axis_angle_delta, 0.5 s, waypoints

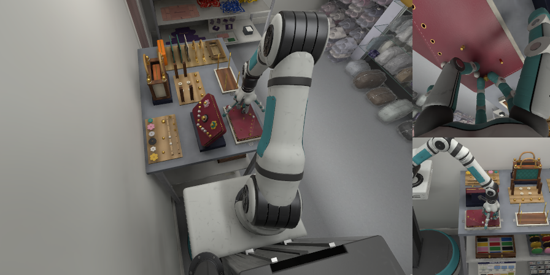R 577 -145 55, 0 0 -100, 100 -6 0, 25, tips 0 -19 146, 105 -34 135, 13 17 146, -13 16 146, -105 -34 135. Base. Head -12 60. Camera 8 172 825, 49 -10 -87, -21 -98 0

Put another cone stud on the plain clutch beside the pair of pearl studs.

position: -0.3 0.0 -0.1; rotation: 0.47 0.88 0.10 0.1; gripper: 3.1; thumb: 0.0 -0.5 0.1; index: 0.8 -0.3 -0.6; middle: 0.0 0.2 0.1; ring: -0.1 0.3 0.1; little: -0.7 -0.2 -0.6
base: 0.0 0.0 0.0
